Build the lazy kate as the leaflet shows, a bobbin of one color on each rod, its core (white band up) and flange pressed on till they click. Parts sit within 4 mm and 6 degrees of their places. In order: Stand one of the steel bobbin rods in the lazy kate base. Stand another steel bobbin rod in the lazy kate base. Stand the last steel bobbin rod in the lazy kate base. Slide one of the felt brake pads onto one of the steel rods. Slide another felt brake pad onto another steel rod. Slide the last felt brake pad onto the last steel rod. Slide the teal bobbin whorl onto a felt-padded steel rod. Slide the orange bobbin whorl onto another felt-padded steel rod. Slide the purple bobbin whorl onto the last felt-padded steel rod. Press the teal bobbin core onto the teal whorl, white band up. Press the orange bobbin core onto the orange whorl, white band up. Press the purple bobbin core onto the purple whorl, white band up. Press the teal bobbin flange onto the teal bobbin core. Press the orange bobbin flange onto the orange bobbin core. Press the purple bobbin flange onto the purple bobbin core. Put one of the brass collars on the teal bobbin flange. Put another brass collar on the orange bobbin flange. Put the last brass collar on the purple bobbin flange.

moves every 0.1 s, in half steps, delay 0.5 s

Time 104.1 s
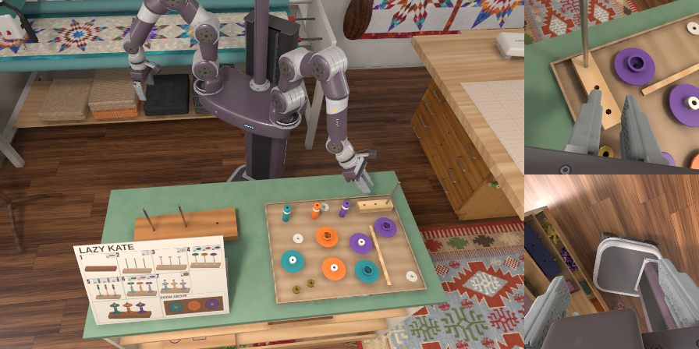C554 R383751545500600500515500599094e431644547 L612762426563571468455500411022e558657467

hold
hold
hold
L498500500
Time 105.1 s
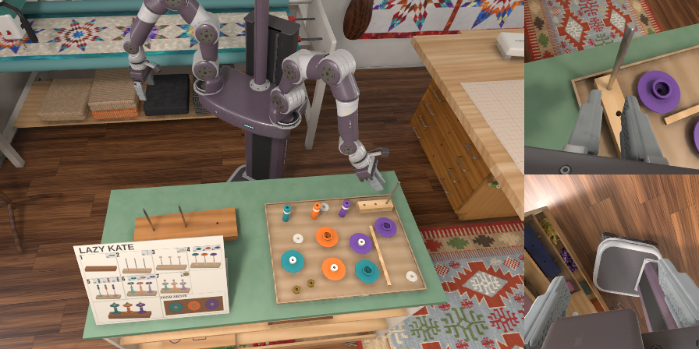C554 R383751545500600500515500599094e431644547 L620763429565571473461500408022e562659466

L544522482
L537514485
L532506488
L525502490499500498500
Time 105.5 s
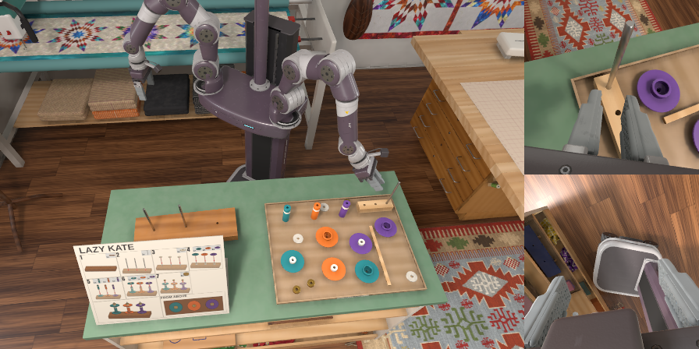C554 R383751545500600500515500599094e431644547 L622764428565571473461500408022e563660466

L514502495
hold
hold
L498498500500500500477
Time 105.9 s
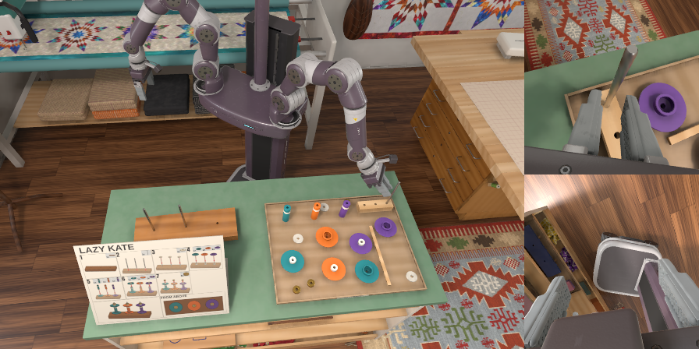C554 R383751545500600500515500599094e431644547 L629767425565571473461500408022e568665463

hold
hold
L500498502
hold
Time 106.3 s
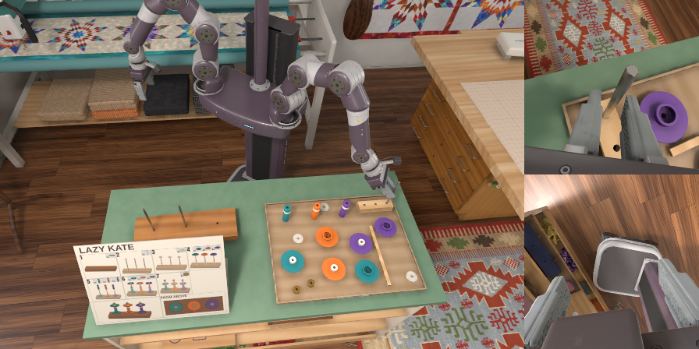C554 R383751545500600500515500599094e431644547 L631768424565571473461500408022e569666463

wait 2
L498466500
L496434499
L488412497500502500500
L473406493500508500500
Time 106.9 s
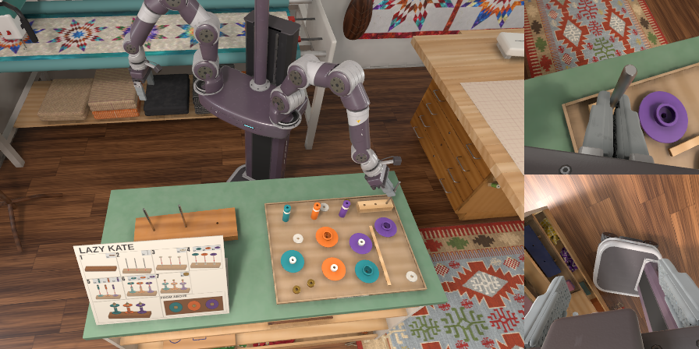C554 R383751545500600500515500599094e431644547 L631768424565571473461500408006e569666463

L450410485500514500500
L427420479500520500500
L409438475500524500500
L400452470500528500500
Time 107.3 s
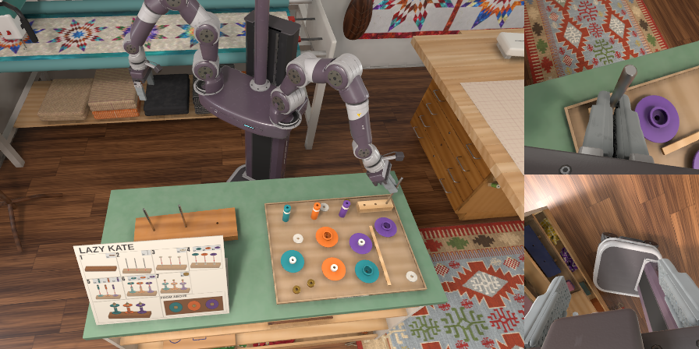C554 R383751545500600500515500599094e431644547 L630757424565571472461500408006e565658467

L394464469500530502500
L391472468500530502500
L388478469500532502500
L386482469500532502500
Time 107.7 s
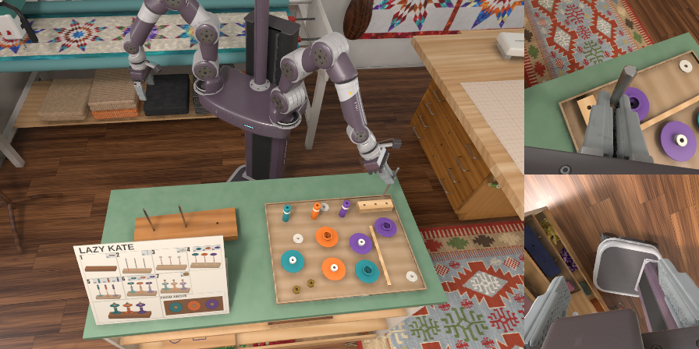C554 R383751545500600500515500599094e431644547 L616740420561571464449500414006e552647475

L386484471500532502500
L386486471500532500500
L385488475500532500500
L384490477500532502500
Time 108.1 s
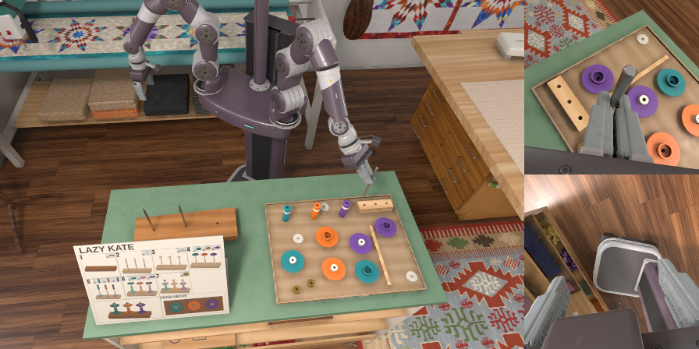C554 R383751545500600500515500599094e431644547 L594735414552571452432500427006e541642482

L384492478500532502500
L381492480500532502500
L381492482500532502500
L382494486500532502500
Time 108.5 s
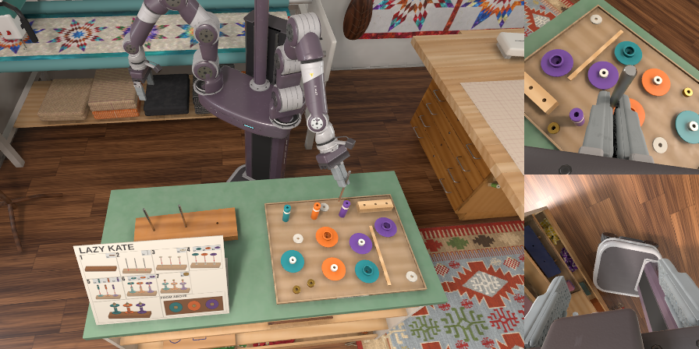C554 R383751545500600500515500599094e431644547 L570732408541570442418501443006e534640486

L381496488500532502500
L381498490500532502500
L380498492501530502500
L382498493500530502500
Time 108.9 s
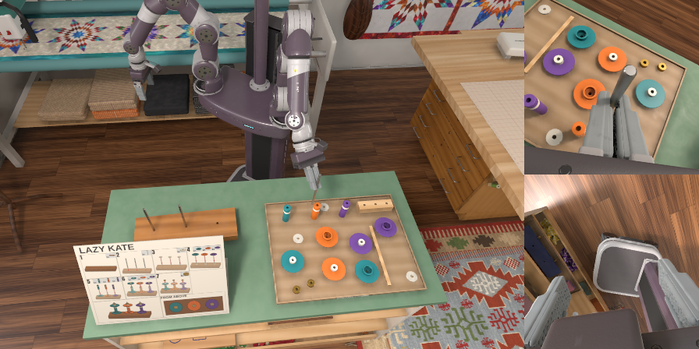C554 R383751545500600500515500599094e431644547 L545731404527571435407501462006e531639488

L382500494500530502500
L381504496500532502500
L381508498500532502500
L383514499500530502500
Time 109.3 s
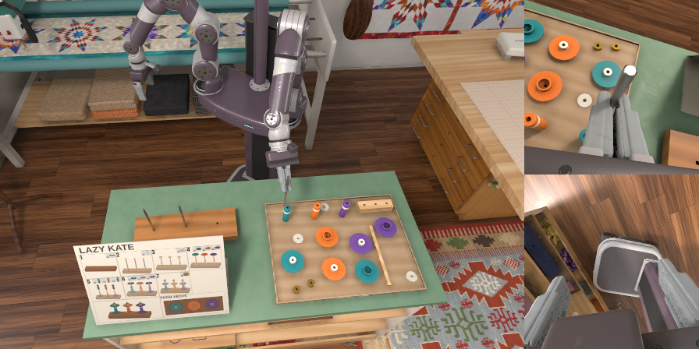C554 R383751545500600500515500599094e431644547 L520731401513571431401501483006e527639487

L385524497500530502500
L391534499500528502500
L407546499500524502500e449530458
L426556500501520502500e451534458
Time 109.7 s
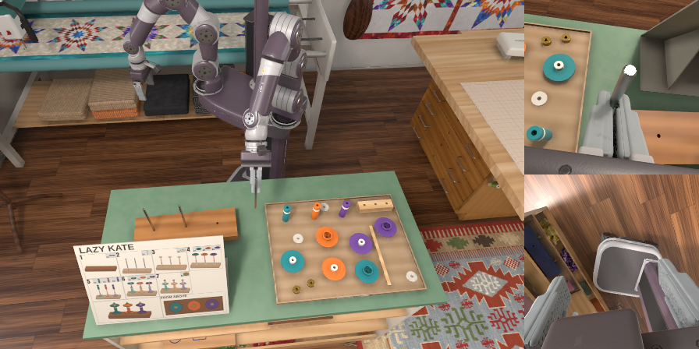C554 R383751545500600500515500599094e431644547 L496732400498571429400501504006e521640482

L454556501e461534465
L479546503500506502500e471528476
L493524502e485514486
L501508502e495506495
